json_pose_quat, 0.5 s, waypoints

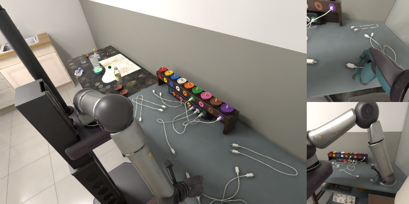R 284 -411 22, 20 42 -88, 90 -43 0, 9, tips 17 30 107, 18 64 108, 6 44 74, -10 40 66, -21 39 60. Base. Camera 46 -650 801, 35 67 -65, 82 -55 -13
{"arm": {"position": [0.284, -0.411, 0.022], "rotation": [0.130, -0.820, -0.519, -0.204], "gripper": 0.009, "thumb": [0.017, 0.030, 0.107], "index": [0.018, 0.064, 0.108], "middle": [0.006, 0.044, 0.074], "ring": [-0.010, 0.040, 0.066], "little": [-0.021, 0.039, 0.060]}, "base": [0.000, 0.000, 0.000]}

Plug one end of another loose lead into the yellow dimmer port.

{"arm": {"position": [0.290, -0.402, 0.017], "rotation": [0.133, -0.813, -0.529, -0.203], "middle": [0.006, 0.044, 0.073]}}
